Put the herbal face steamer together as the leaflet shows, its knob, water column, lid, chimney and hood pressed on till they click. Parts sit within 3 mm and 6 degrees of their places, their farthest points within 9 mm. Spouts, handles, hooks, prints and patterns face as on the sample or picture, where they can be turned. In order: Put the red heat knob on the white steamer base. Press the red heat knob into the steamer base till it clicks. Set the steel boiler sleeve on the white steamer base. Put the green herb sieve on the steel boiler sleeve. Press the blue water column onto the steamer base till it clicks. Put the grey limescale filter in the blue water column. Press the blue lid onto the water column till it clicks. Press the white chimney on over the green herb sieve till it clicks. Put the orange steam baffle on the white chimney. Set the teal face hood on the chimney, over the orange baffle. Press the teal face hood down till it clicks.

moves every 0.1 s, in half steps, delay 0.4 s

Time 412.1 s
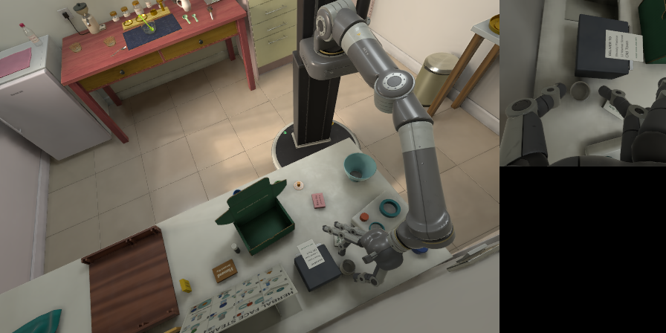C557 R543719290447584487460489591058t500458676i530625657m500540678r470623658e580645396

Rt500505499i500498502m500494499r500500499
Rt500508497i500494505m500487496r500497502
Rt500513496i500493506m500480494r500493505
Ri500492506r500493506
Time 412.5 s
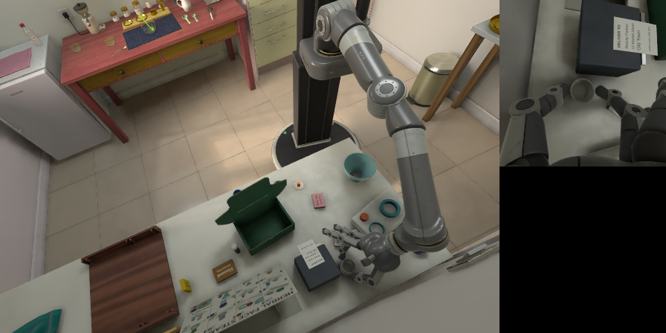C557 R544725290447584487459489591040t500468676i530625657m500531678r470623658e577648396

R500500500t500513496i500492506m500481494r500495504
R500498500i500492506r500497502
R501482502i500492505r500497502
R503466503500498500500t500512497i500492505r500497502
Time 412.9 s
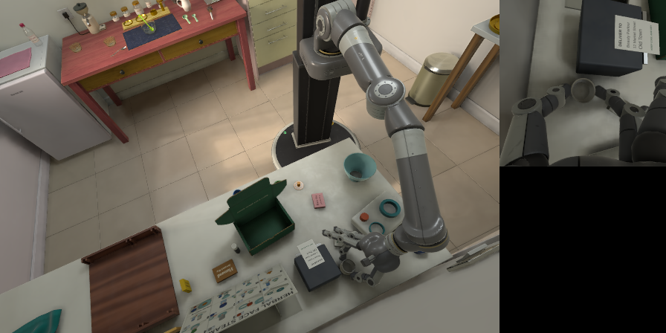C557 R544725290447584487459489591037t500469676i530620660m500529678r470616664e577648396

R511462510500494500500i500492505r500497502
R515468519500488500500i500492505r500497502
R520470526500486500500i500492505
R527468530500484500500i500491504r500498501
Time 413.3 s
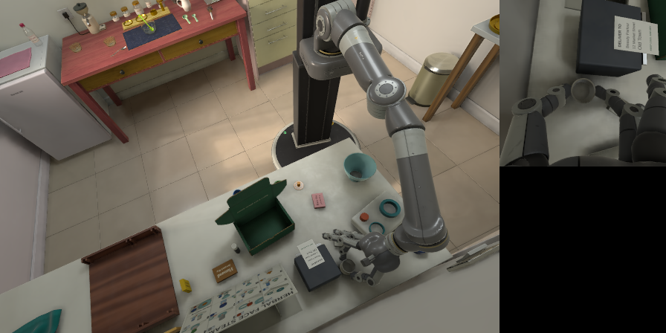C557 R544724290448584487459489591037t500469675i530611667m500529677r470610669e578647396

R532468536500478500500
R538466544501474502500
R544464553501472502500i500498501r500497501e578432561
R547466556500468500500
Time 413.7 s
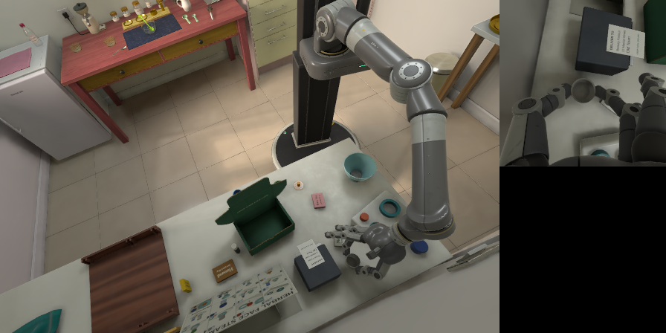C557 R548716294450584482451490587037t500469676i530601674m500529677r470607671e599633403

R548472557500468500500r500496502
R546474558501468502500r500495503
R548482557501466502500r500494503
R548488557502466499500
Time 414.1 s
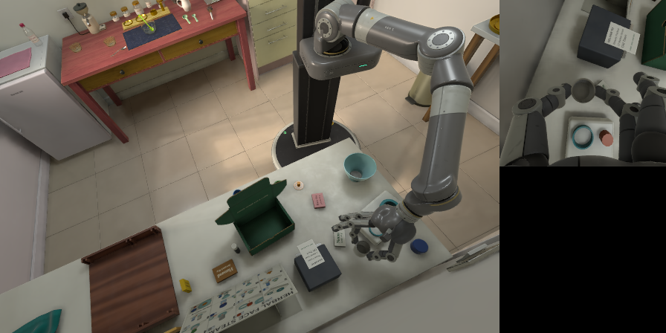C557 R557708304455584471433490574037t500469676i530595676m500529677r470604672e616617416

R546494558503468501500
R548498557501468502500
R549506555502468499500r500498501
R546510554502468499500
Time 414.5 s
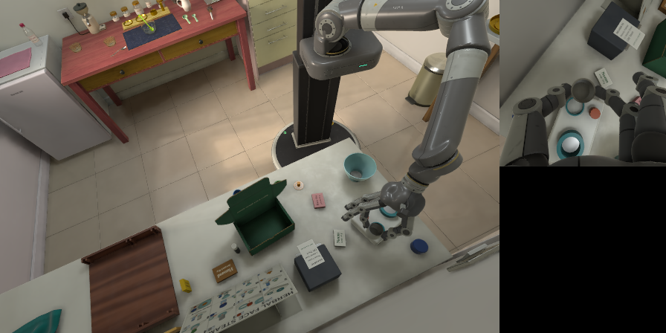C557 R568703316464584459416490554037t500469676i530594676m500529677r470598675e621598429

R543516551502468499500
R541520547502470499500
R531524534501480497500
R515524519499490498500
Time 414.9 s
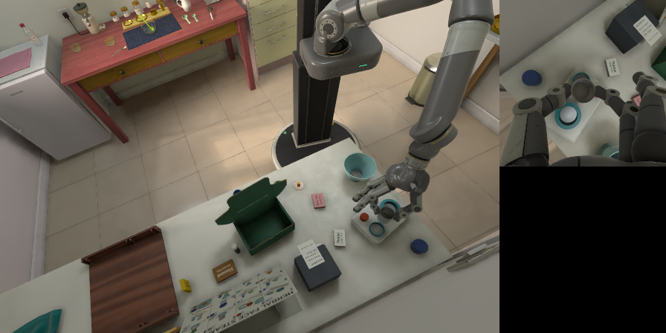C557 R579704328475584452406489531037t500469676i530594676m500529677r470596676e617582437

R506516508500494500500
R503506501502498499500
hold
R500500500
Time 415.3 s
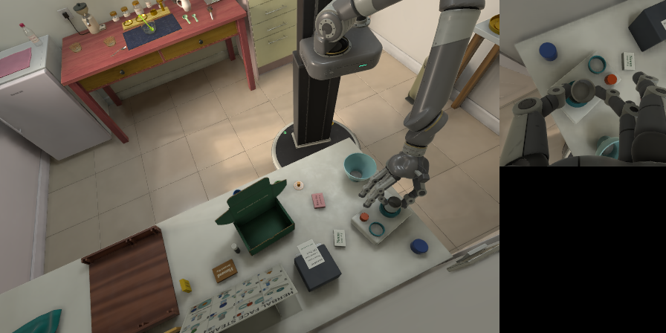C557 R587708337484584448401489513037t500469676i530594676m500529677r470595677e608575436

hold
R500502500
R501506502
R501508502
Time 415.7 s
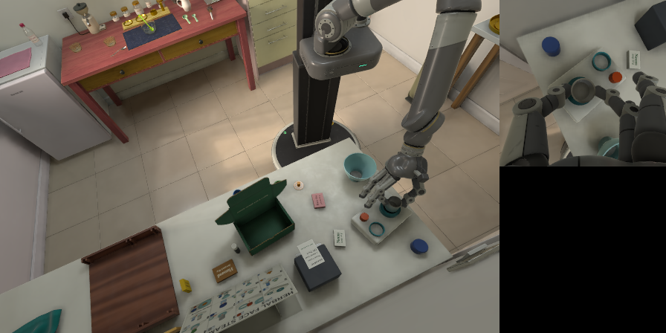C557 R587710338485584448401489511037t500469676i530594676m500529677r470595677e608575435

R500508500
R497508499
R498510501
R500510500
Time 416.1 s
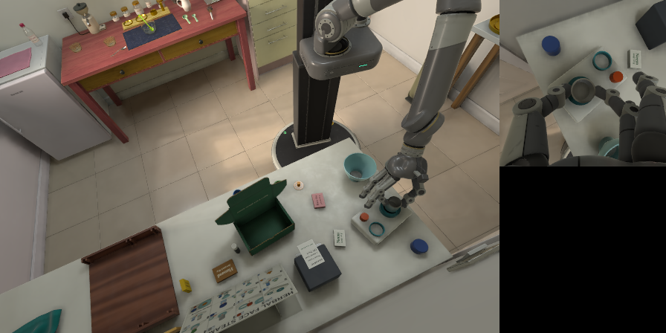C557 R587711338485584448401489511037t500469676i530594676m500529677r470595677e607575435

R500510500
R500510500
R500510500
R500510500
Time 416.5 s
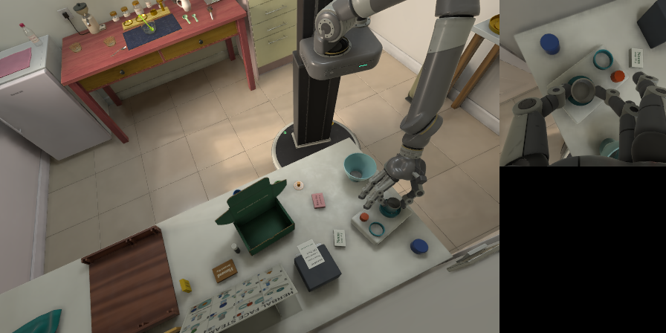C557 R587713338485584448401489511037t500469676i530594676m500529677r470595677e607576433

R500510500
hold
R499502503
hold
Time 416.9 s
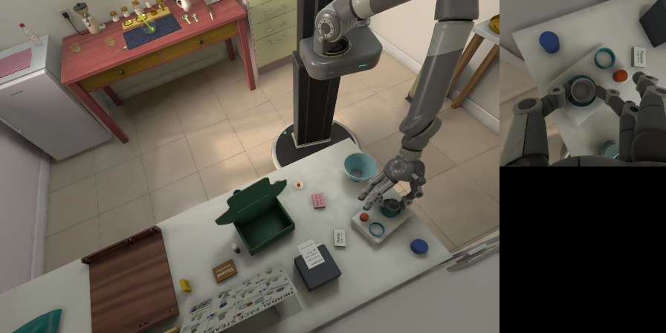C557 R587715338485584448401489511037t500469676i530594676m500529677r470595677e607577432

hold
R500500500t500510498m500485496
Rt500504499m500494499
R500500500t500499500m500501500
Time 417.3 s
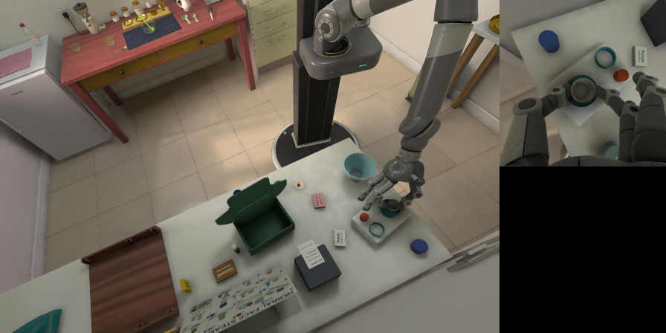C557 R587716338485584448401489511037t500469676i530594676m500529677r470595677e607578431

Rt500498500m500502500
R500500500498500501500t500497500m500503500
Rt500496500m500503500
hold
Rt500497500i500510495r500510495
R500496500i500519489m500501500r500517491
R500478500i500520489m500501500r500517490
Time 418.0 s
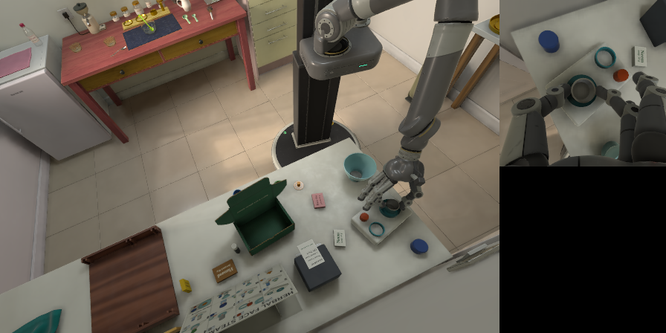C557 R587716338485584448401489511042t500467676i530594676m500532678r470595677e607578431

R496456502t500496500i500519487m500504500r500514490
R487434510t500493500i500512491m500507500r500510493
R473424523499502498500i500509493r500512490
R448434541499506498500i500506495
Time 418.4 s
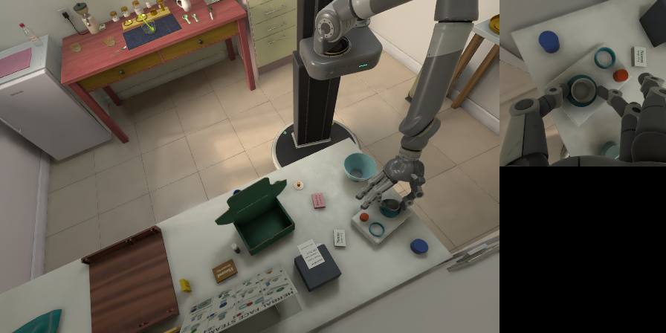C557 R587714338485584448401489511048t500463676i530610668m500534678r470609669e607577432

R426452555499508498500r500506495
R417470564497508499500
R414482567497510497500
R413490566497510497500
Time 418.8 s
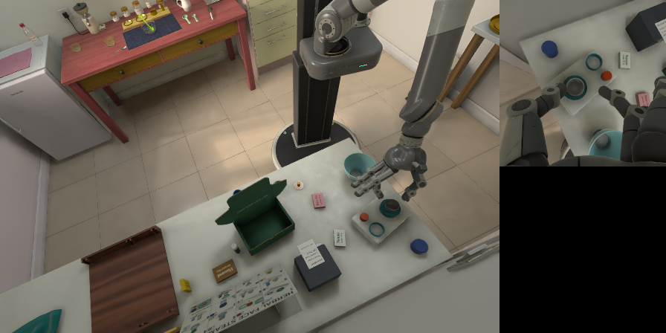C557 R583700342485584447401490512059t500458676i530623659m500540678r470620661e605569439

R410494563497510499500
R407498557497510499500e428474511
R409500550497510497500e431482507
R407506542497510497500e438490499
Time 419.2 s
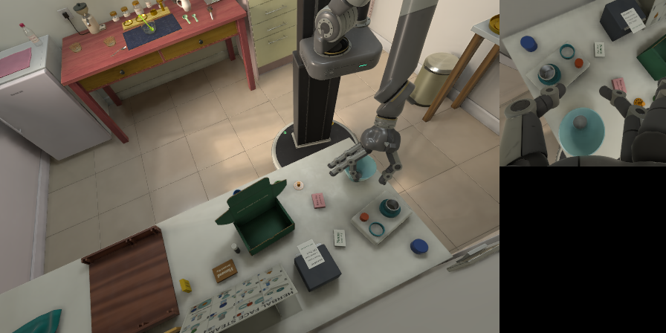C557 R562694357483582446402493520061t500457676i530624657m500541678r470625657e584553446

R406510534497510499500e443496491
R406512525499510498500e442502482
R406516516497510497500e441506476
R406522510497510497500
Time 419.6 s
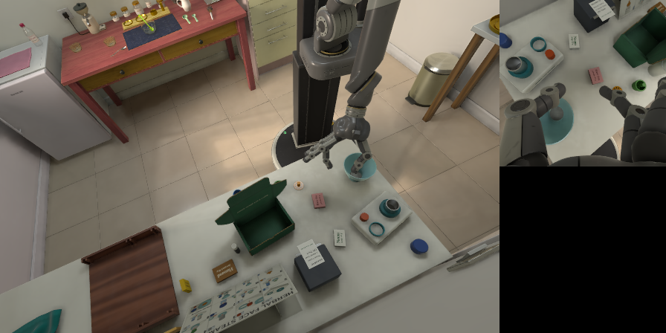C557 R542694369480581445404495527061t500457676i530624657m500541678r470625657e568549448

R401526503497510499500
R397530496496510500500
R396538494496510500500
R405548495497510499500
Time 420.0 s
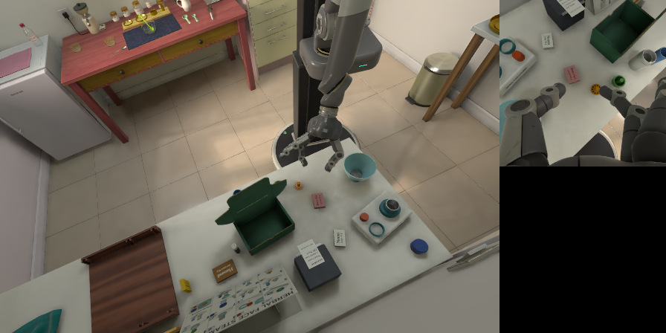C557 R523697373478580445406497533061t500457676i530624657m500541678r470625657e558550444

R420558497497508499500
R442558498497506499500
R469550499e472544458
R491532500
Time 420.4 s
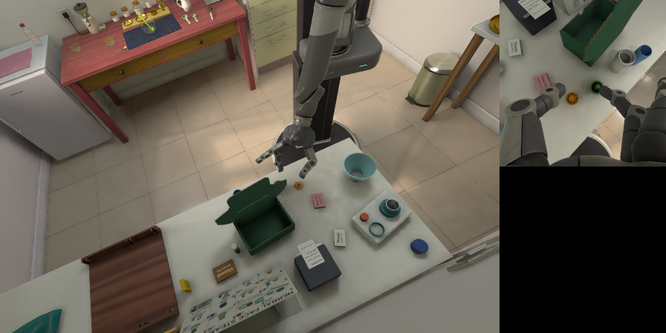C557 R498706372474579445409499541061t500457676i530624657m500541678r470624657e539558433

R500514500498500501500
R500502500
hold
hold
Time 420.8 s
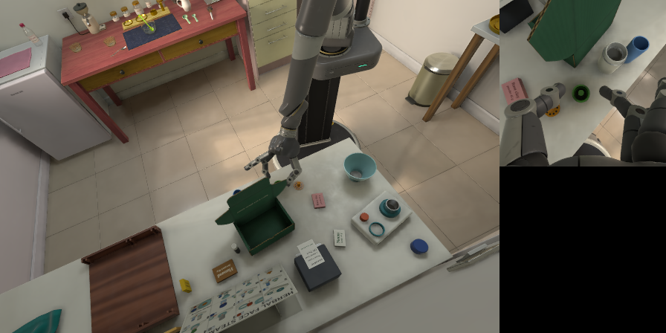C557 R490717371473579444410500543061t500457676i530624657m500541678r470624657e531568424

hold
R503514501
R504528500
R504538500500502500500
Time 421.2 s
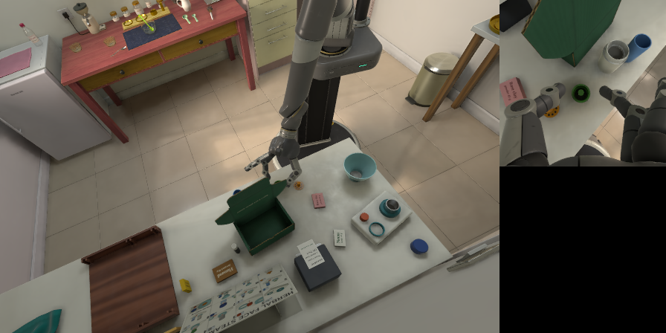C557 R490717371473578444410500544061t500457676i530624657m500541678r470624657e531568424

R502538499t500504500m500496500
R501532502t500512500m500488500
R501522502
R500512500t500512500m500488500
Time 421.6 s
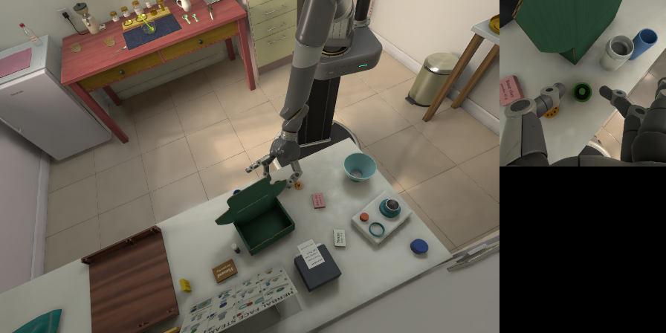C557 R491723371473578444410500544061t500457676i530624657m500541678r470624657e530572420

Rt500503499i500499501m500497499
Rt500505499i500495504m500491498r500497502
Rt500509497i500493506m500484495r500494505
Rt500512496i500492506m500481494r500493506
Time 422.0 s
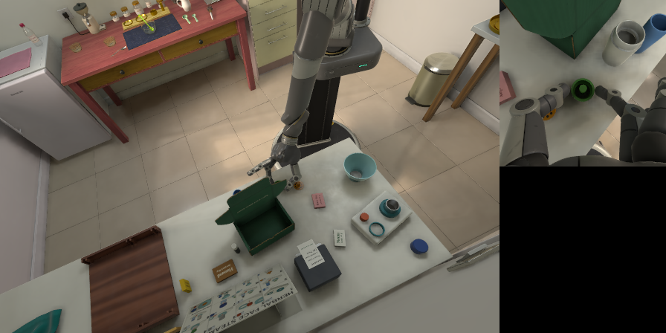C557 R491728371473578444410500544040t500467676i530624657m500530678r470624657e529577416

Rt500513496i500492506m500481494r500492506
R501496502i500492506r500492506
R502482504i500492505r500492506
R505462506t500512497i500492505r500492505
